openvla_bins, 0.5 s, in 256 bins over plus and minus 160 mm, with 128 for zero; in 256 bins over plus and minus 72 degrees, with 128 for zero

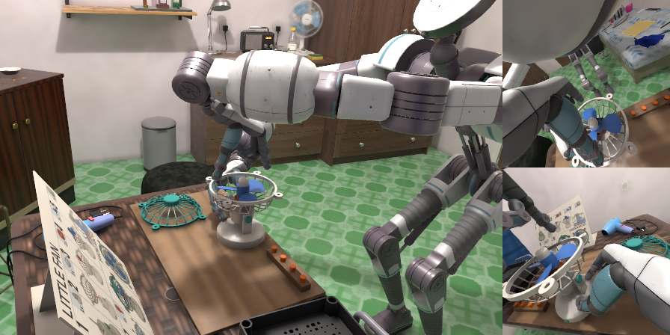R -44 119 1125, 30 83 -48, -92 11 -39, 27, tips 23 25 153, 22 91 155, 9 54 90. L -19 1 1025, -5 91 41, -84 18 -51, 84, tips 22 13 152, 23 -128 153, 8 -54 97. Base. Camera 1338, 5 -91 -40

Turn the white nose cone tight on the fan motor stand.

127 121 128 127 128 129 79 128 121 127 127 136 128 128 128 130 132 132 123 129 117 124 152 128 120 129 128 137 129 127 128 127 128 128 128
